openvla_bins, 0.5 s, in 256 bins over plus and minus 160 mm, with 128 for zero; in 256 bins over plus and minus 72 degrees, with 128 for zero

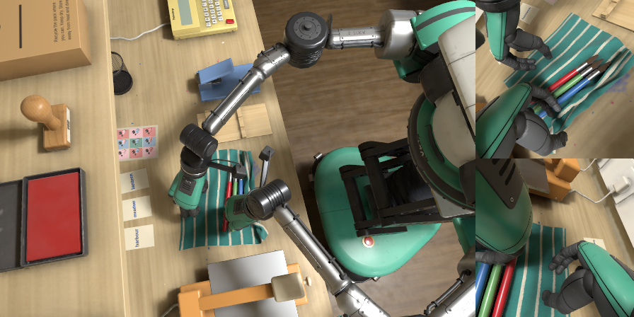R -99 104 891, 7 21 97, -44 88 -16, 34, tips 15 22 124, 23 71 125, 6 72 125, -10 40 66, -22 39 59. L 36 134 866, 37 35 86, 93 -6 -37, 33, tips 15 -23 124, 24 -71 125, 6 -70 125, -10 -40 66, -22 -39 60. Base. Camera 1651, 0 -35 -94

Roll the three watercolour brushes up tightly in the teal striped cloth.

128 128 128 128 128 128 92 128 128 128 128 128 128 128 128 128 128 128 128 128 128 128 132 127 126 128 128 128 92 128 128 128 128 128 128 128 127 128 128 128 128 128 128 128 128 128 128
